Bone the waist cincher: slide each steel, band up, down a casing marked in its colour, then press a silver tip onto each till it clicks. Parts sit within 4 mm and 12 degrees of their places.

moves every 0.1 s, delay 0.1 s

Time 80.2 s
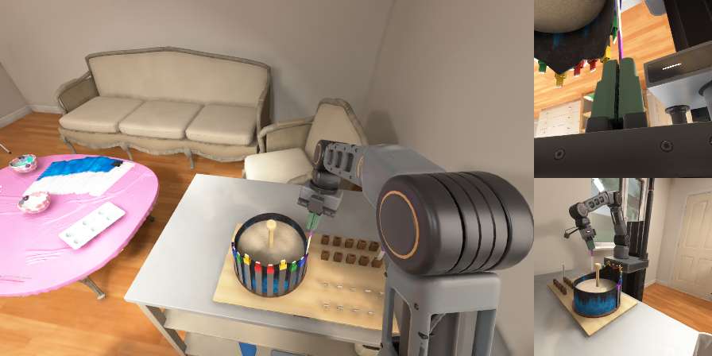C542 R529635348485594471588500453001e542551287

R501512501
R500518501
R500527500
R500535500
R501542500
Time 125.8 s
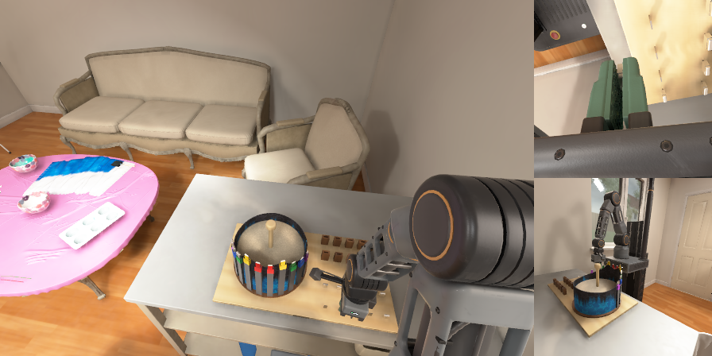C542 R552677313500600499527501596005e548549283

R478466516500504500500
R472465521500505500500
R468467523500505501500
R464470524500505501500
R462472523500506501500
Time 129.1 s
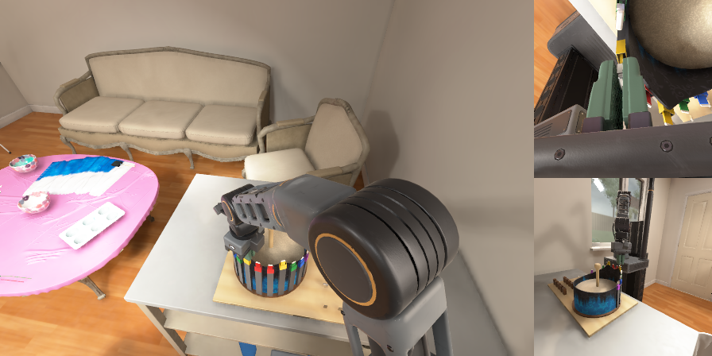C542 R486650338500600500555500583005e524551281

R500507500
R500511500
R500510500
hold
hold
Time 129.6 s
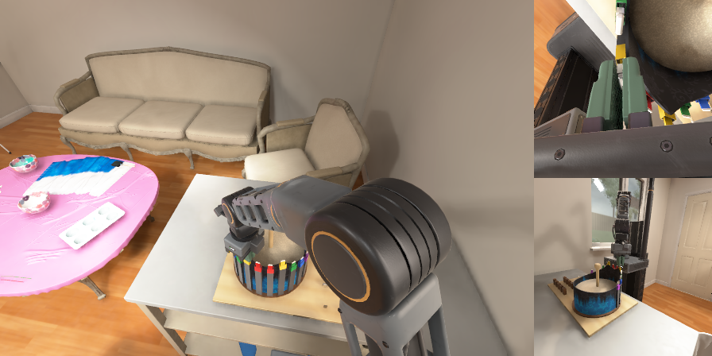C542 R486652338500600500555500583005e523552282

R500502499500501500515
R500500499
R500500500500500500500
hold
hold
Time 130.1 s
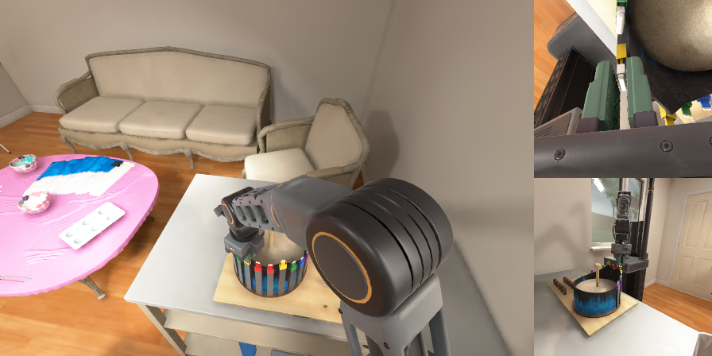C542 R486652338500600500556499583015e523551281

hold
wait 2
R501489500
R502479499
R508475498500499500500
R517479496500498500500
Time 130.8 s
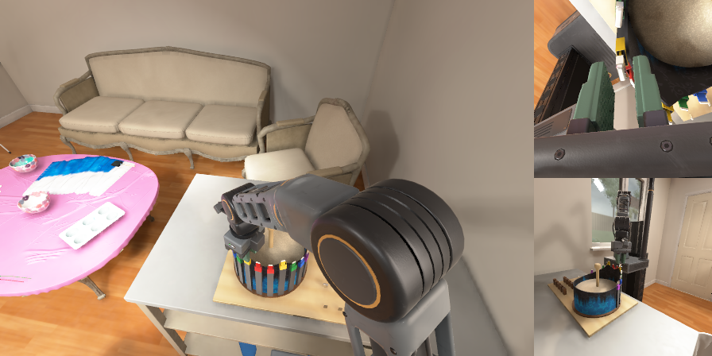C542 R486648338500600501556499583020e525550279

R532487494500497500500
R544496491500496500500
R550504489500496500500
R552510489500495500500
R552514489500494499500
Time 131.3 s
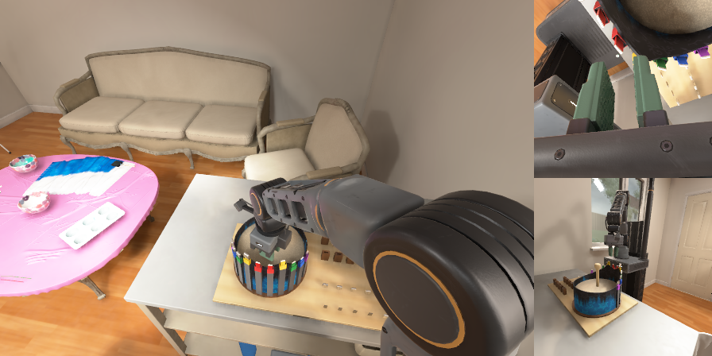C542 R504643334500600500551500586020e534545270

R552516489500494499500
R551517490500494499500
R552517490500494499500
R552518489500494499500
R551519489500494499500
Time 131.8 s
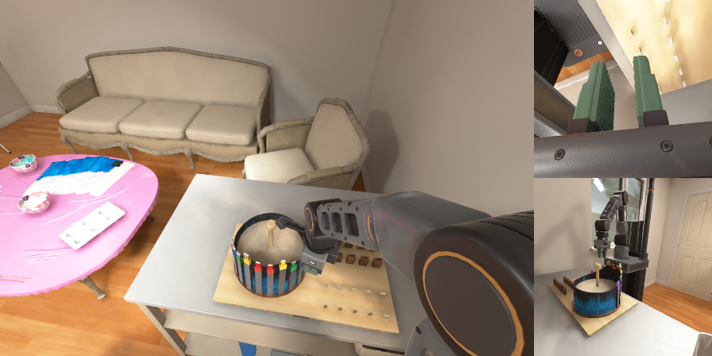C542 R531651328500600500541500591020e541543266

R551519490500494499500
R551520490500494499500
R551522489500494499500
R550524490500494499500
R548526490500494499500
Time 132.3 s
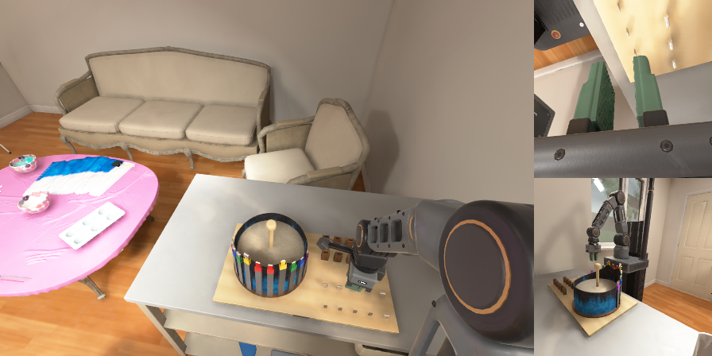C542 R558661322499600500531500595020e548544271

R547529490500494499500
R544533491500495499500
R540536492500495499500
R532538494500496499500
R522537495500496499500
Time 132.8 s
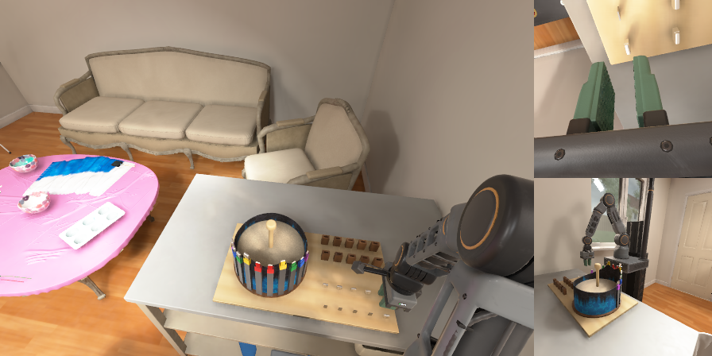C542 R581677316499600500521500598020e563552283

R512530498
R505521499
R502511500
hold
hold
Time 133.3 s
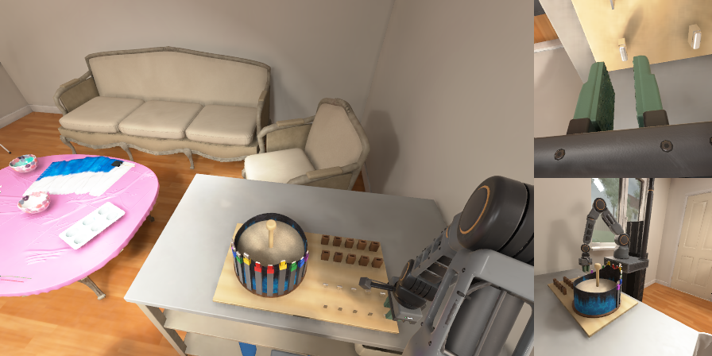C542 R587691315500600500518500598020e572561292

hold
R499507500
R499515500
R500519500
R500517500500500500480
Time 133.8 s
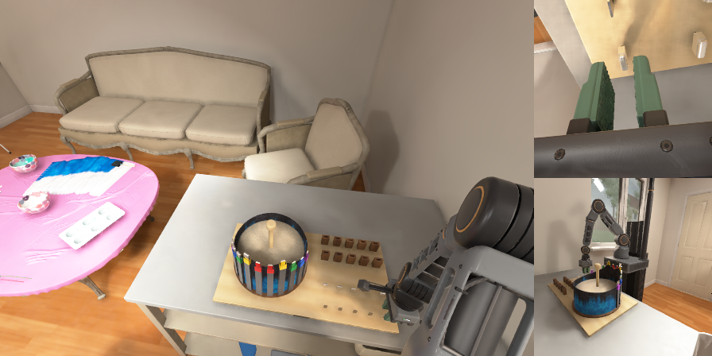C542 R587695315500600500518500598020e574563295

R500512500
R500506500
R500502500
hold
hold
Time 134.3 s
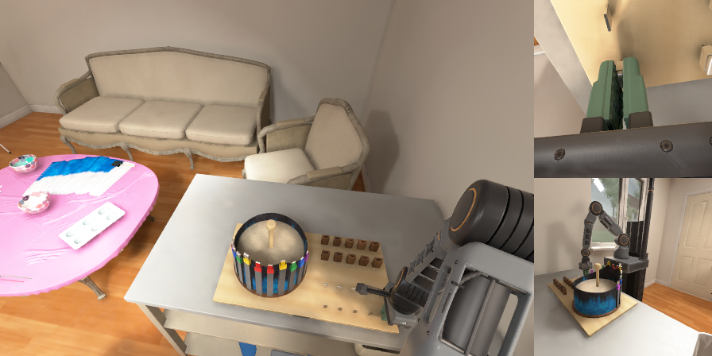C542 R587699315500600500518500598006e576567298

hold
hold
R500489500
R499477500
R493464501
R485456503500501500500
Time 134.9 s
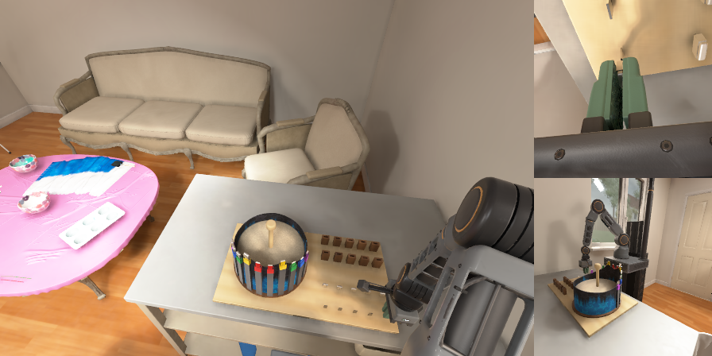C542 R587693315500600500518500598005e574563295

R475454505
R467457506500502500500
R461463508
R457467508500502501500
R454470509500502501500
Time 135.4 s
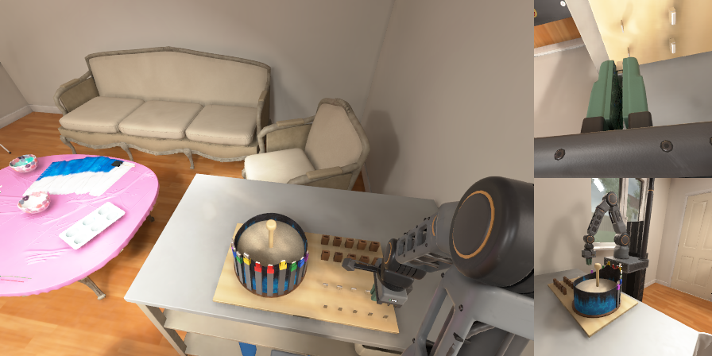C542 R571671318501600501521499598005e557548280

R452473509500502501500
R451476509499502501500
R450477510499502501500
R450478510500502501500
R449480510500502501500
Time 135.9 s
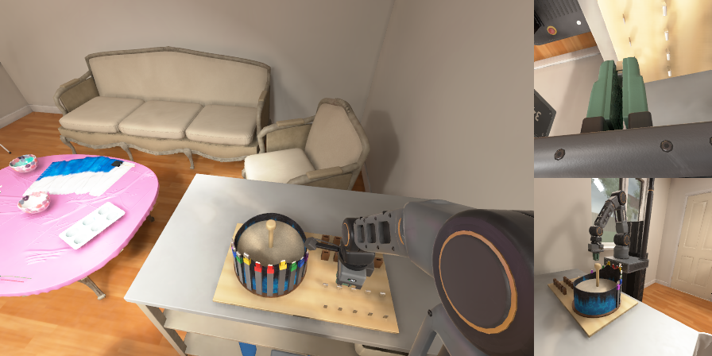C542 R546657323501600500524500597005e545544268

R448481510500502502500
R448481510500502501500
R448481510500502501500
R448481510500502501500
R448483511499502501500
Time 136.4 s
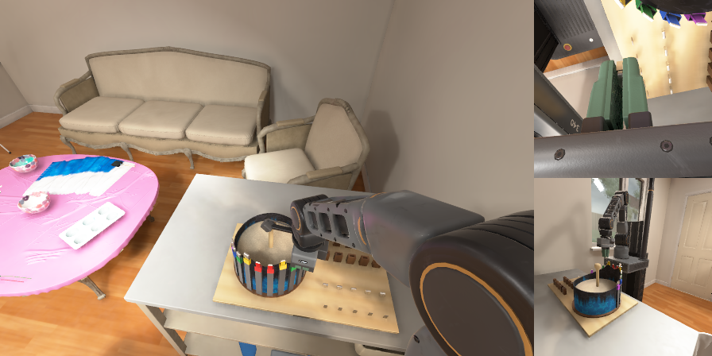C542 R519646329501600501528499596005e540543265

R449487510499502501500
R454494509500502501500
R462501507
R475508505
R487512504
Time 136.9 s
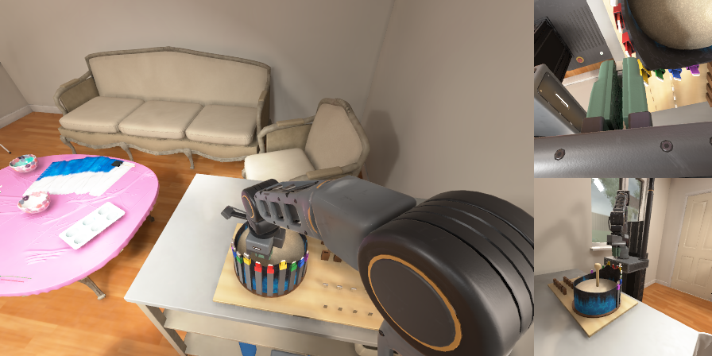C542 R496643333500600500531500595005e532546271

R495509502
hold
hold
hold
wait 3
R500507500
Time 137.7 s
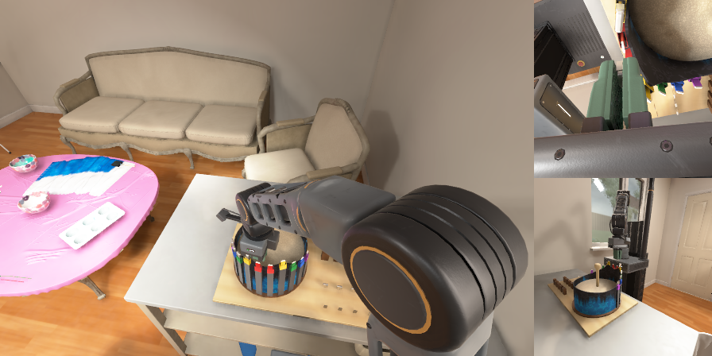C542 R494646334500600500531500595005e529547274

R500515501
R500518501
R500516500
R501512499
R501509500
